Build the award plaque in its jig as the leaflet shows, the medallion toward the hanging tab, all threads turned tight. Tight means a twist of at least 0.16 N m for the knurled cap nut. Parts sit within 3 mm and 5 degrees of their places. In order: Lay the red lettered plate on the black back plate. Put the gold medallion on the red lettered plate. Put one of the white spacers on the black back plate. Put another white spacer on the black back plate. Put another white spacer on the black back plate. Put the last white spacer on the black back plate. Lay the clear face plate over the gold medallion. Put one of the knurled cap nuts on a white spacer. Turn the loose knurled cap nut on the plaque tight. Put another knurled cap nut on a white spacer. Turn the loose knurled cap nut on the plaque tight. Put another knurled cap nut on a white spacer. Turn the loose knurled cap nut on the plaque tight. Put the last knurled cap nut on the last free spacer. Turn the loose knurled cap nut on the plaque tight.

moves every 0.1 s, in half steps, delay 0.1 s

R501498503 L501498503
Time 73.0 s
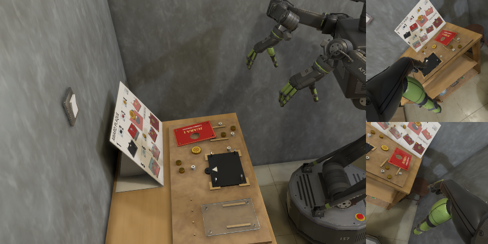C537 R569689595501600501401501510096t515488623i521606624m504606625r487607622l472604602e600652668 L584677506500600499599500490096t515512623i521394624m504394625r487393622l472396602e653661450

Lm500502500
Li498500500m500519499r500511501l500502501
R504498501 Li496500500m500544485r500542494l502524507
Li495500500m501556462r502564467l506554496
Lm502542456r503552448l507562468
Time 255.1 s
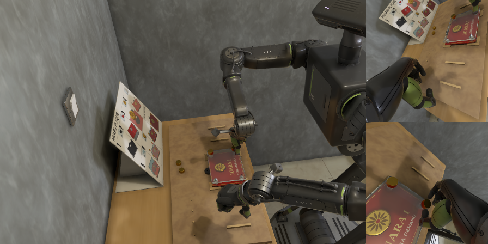C537 R528738515500600500470500595017t517525607i517569608m507544574r490541566l478539559e531655556 L516717420500600500572501431021t517479607i517428608m506456574r490460567l478461560e598652369

R501498504502386501500
R501498504501388503500e505482554
R499498504499388502500
R499498504500386500500
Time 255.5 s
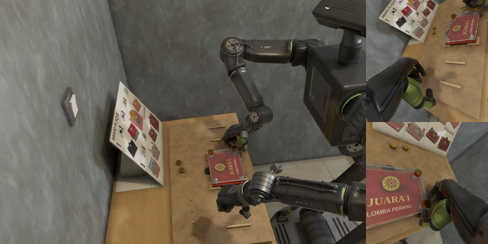C537 R528738515500600500408500539017t517525607i517569608m507544574r490541566l478539559e533649567 L516717420500600500572501431021t517479607i517428608m506456574r490460567l478461560e598653369

R499498502500388500500e525474590
R500500500499390502500e534508614
R497502501499392502500
R496502505499396502500e540486578
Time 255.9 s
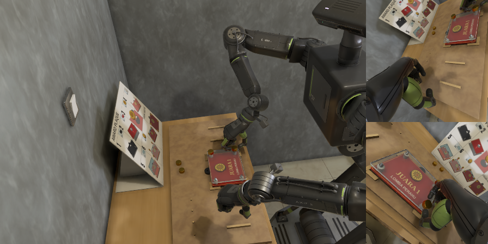C537 R528738515500600501410501457017t517525607i517569608m507544574r490541566l478539559e540646588 L516717420500600500572501431021t517479607i517428608m506456574r490460567l478461560e598652369

R497502503500402500500e533488559
R497498501498436499500
R496496501496476501500e508500513
hold
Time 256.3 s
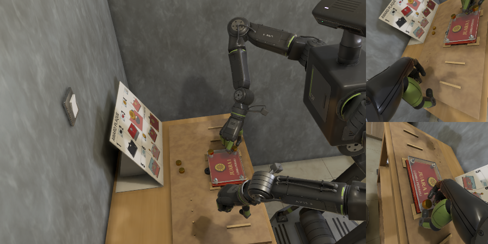C537 R527738515500600500441500419017t517525607i517569608m507544574r490541566l478539559e544643595 L516717420500600500572501431021t517479607i517428608m506456574r490460567l478461560e598652369

hold
hold
R501498503500500500500
Rt501505500i501495500
R501500503500502500500e501508504
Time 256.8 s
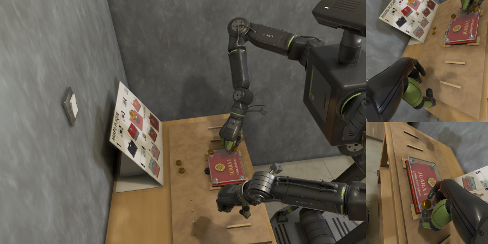C537 R527739515500600500441500419016t517525607i517569608m507544574r490541566l478539559e544644596 L516717420500600500572501431021t517479607i517428608m506456574r490460567l478461560e598652369

R501500503500504500500i501495500e502516507
R501498503500504500500t500500499i500497500e503516509
R501498503500512500500i500498499e504526514
R502498501500532500500t500502498i501496497m500500497r500500497l501501498e503550518
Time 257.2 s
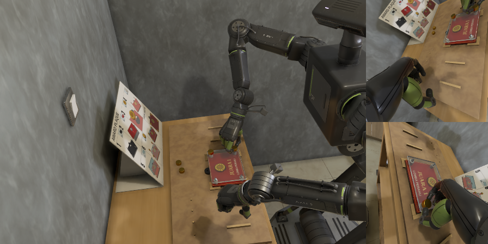C537 R527739515500600500438500421011t517528607i518564608m507544574r490541566l478539559e545648598 L516717420500600500572501431021t517479607i517428608m506456574r490460567l478461560e598653369

R503500503500558500500t500504498i501495497e498572508
R503500503498586499500m500500497r500500497l501501497
R503498503498606499500t501505499i501494499m500500497r500500497
R504498501500614500500m500500497l500500498e455552412
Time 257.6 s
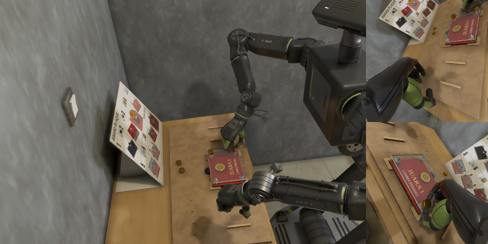C537 R527739515501600500408501461009t517529606i518563607m507544570r490541563l479540557e542663594 L516717420500600500572501431021t517479607i517428608m506456574r490460567l478461560e598652369

R504500499500616500500m500500497r500500497l500500498
R505500497500616500500t501505498m500500497r500500497l500500498e461520388
R505500497501616498500i501494497m500500497l500501498e463468381
R505500497500614500500m500500497r500501497l500501498e474454386
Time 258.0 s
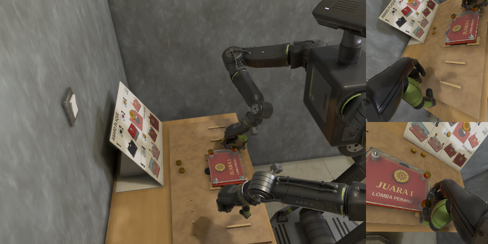C537 R528739515501600499411501545008t517530606i518563608m507544567r490541559l479540554e533665572 L516717420500600500572501431021t517479607i517428608m506456574r490460567l478461560e598652369

R503500497500616500500e486474413
R503498499501616498500m500501498l500501498e494480435 Le500500500
R503498499501614498500r499501499e497492457
R501500498500614500500e499494470 Le500498500
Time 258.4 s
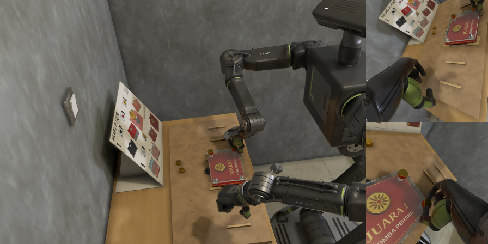C537 R528739515500600500477500597009t518530606i519563608m507544564r490541557l478542552e531661558 L516717420500600500572501431021t517479607i517428608m506456574r490460567l478461560e598652369

R501500498498616499500
R501498498498616499500
R500498500498616499500e502522526
R499500502498614499500
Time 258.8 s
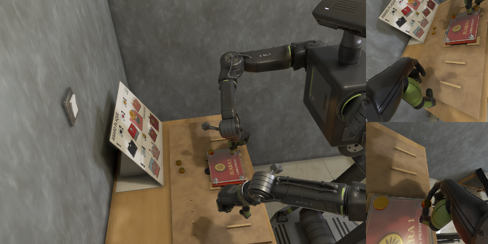C537 R528739514500600500560500580009t518530606i519563608m507545563r490542556l478542551e532664560 L516717420500600500572501431021t517479607i517428608m506456574r490460567l478461560e598652369

R497500501498614499500
R499498502498614499500
R499498504497614501500
R499500504497612501500
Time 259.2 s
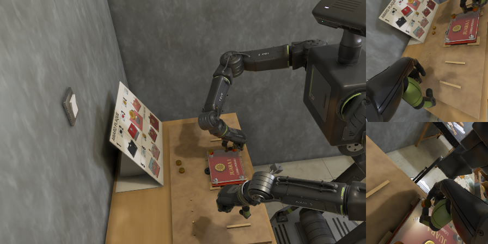C537 R528739514500600501600500505009t518530606i519563608m507545563r490542556l478542551e534668574 L516717420500600500572501431021t517479607i517428608m506456574r490460567l478461560e598652369

R499500504497614501500
R498500506497616501500
R498500506497612501500
R500500506497606501500
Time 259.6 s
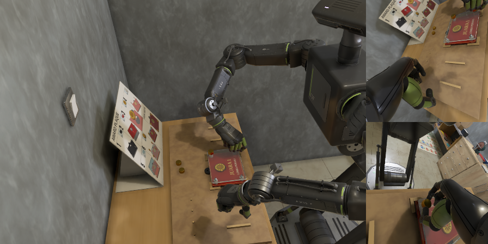C537 R527739514500600501569500427009t518530606i519563608m507545563r490542556l478542551e542668594 L516717420500600500572501431021t517479607i517428608m506456574r490460567l478461560e598652369

R501498504497594501500
R501498503497558501500
R501498503497520501500
hold
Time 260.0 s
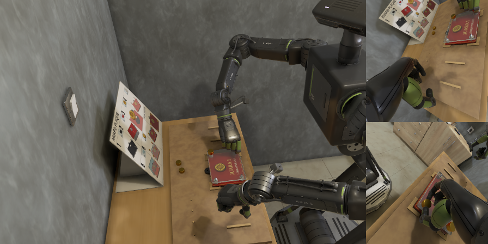C537 R527739515500600500520500402009t518530606i519563608m507545563r490542556l478542551e547665602 L516717420500600500572501431021t517479607i517428608m506456574r490460567l478461560e598652369

R502498501
Rt500504498i500495498r500501499
R504498501500498500500t500501499i500498499r500501500
R503498503502492501500t500499500i500501500r500499500
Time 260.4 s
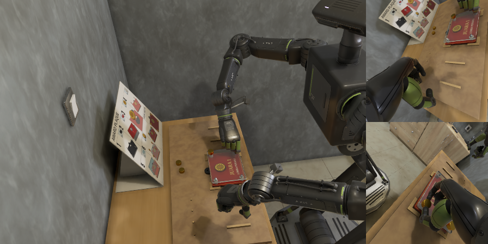C537 R527739515500600500520500402009t518530606i518563608m507545563r490543556l478542551e547665602 L516717420500600500572501431021t517479607i517428608m506456574r490460567l478461560e598652369

R502498501502474501500t500496500i500503500r500499500
R502496501500450500500t500494502i500505500
R502494501500422500500i500504500
R504494499500398500500t500498500m500500502r500500502l500499501
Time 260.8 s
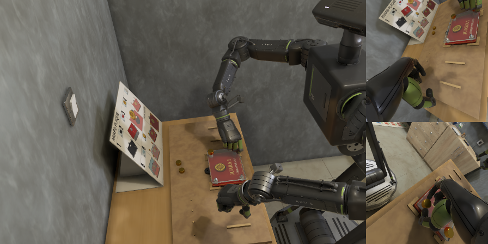C537 R527738515500600500555500416017t518525608i518568608m507545563r490542556l478542551e543667596 L516717420500600500572501431021t517479607i517428608m506456574r490460567l478461560e598652369

R505494497500388500500t499500499i499501500m500499505r500499504l500500503
R505496497502386501500m500500506l501498505
R504498499501384503500m500500506r500499506l500499503
R506500502501384503500m500500506l501498505
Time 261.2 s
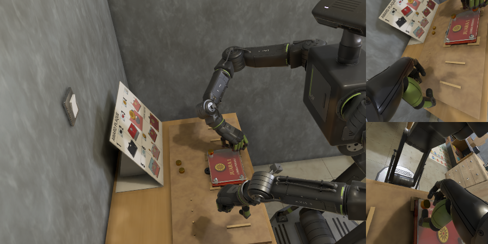C537 R527738514500600499599500486017t517525607i517569608m507544569r490540561l478540555e535669577 L516717420500600500572501431021t517479607i517428608m506456574r490460567l478461560e598652369

R505500504502384501500r500500504
R503498503504384501500r500500502
R503498503503384503500r500500502
R503498503501384503500m499499501l500500501e493472449
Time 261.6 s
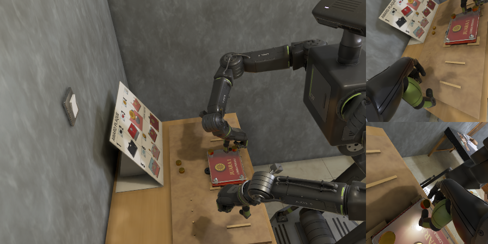C537 R528738514500600499574500567017t517525607i517569608m507544573r490540565l479539559e532666562 L516717420500600500572501431021t517479607i517428608m506456574r490460567l478461560e598652369

R503498505501384503500
R501498504501386503500
R501498503501386503500
R501498504501386503500
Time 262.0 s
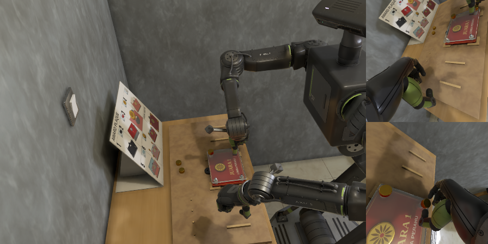C537 R528738515500600499496501600016t517525607i517569608m506543574r490540566l479539560e531660557 L516717420500600500572501431021t517479607i517428608m506456574r490460567l478461560e598652369

R501498504501386503500
R501498504502386501500
R501498503502386501500e505474548
R499498502499388502500
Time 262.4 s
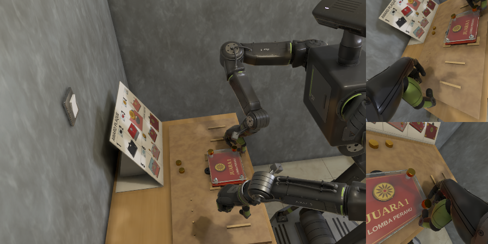C537 R528738515501600500421500561016t517525607i517569608m506543574r490540566l479539560e532652563 L516717420500600500572501431021t517479607i517428608m506456574r490460567l478461560e598652369

R499498504499388502500
R499496504501386503500e523466583
R499500502502386501500e532486603
R497502501500388500500
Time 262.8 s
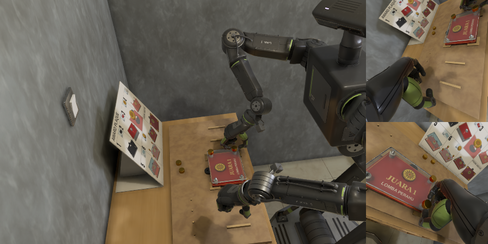C537 R528738515501600501402501479016t517525607i517569608m506543574r490540566l479539560e537646582 L516717420500600501572501431021t517479607i517428608m506456574r490460567l478461560e598652369

R497504503500392500500e539478580
R497500503500398500500e536490564
R497498501497430501500
R497496501496474501500
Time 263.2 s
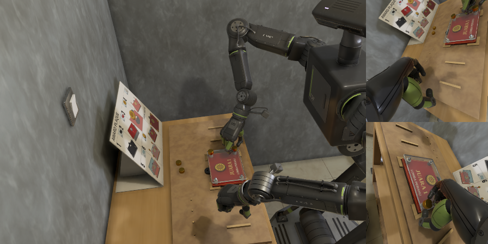C537 R528739515500600501439501421016t517525607i517569608m506543574r490540566l479539560e544643595 L516717420500600500572501431021t517479607i517428608m506456574r490460567l478461560e598652369

hold
hold
Rt500503500i500497500
R499500502t501505500i501495500e501510509
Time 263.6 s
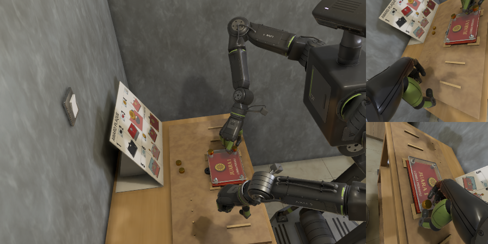C537 R527739515500600500441500420016t517525607i517569608m506543574r490540566l479539560e544643595 L516717420500600500572501431021t517479607i517428608m506456574r490460567l478461560e598652369

Ri501495500e503518511
R501500503500504500500i500495500
R501498503500506500500t500498499i500499499
R501498503500520500500t499500499i500498499m500500499r500500499l500500499e503532516
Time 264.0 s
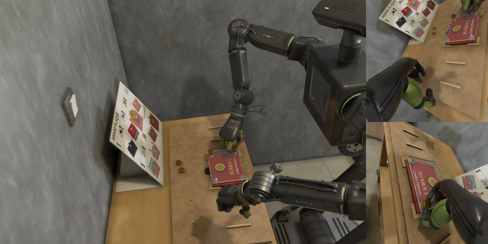C537 R527739515500600500439500421010t518528607i518564608m506543574r490540566l479539560e544646597 L516717420500600500572501431021t517479607i517428608m506456574r490460567l478461560e598652369

R501500503498540499500t500503498i501496497m501500497r500500497l501500497e505564523
R503500503498570499500t500505498i501495498
R503498503500596500500t501506498i501494498m500500497r500500497
R504498499500610500500m500500497r500500497l501501497
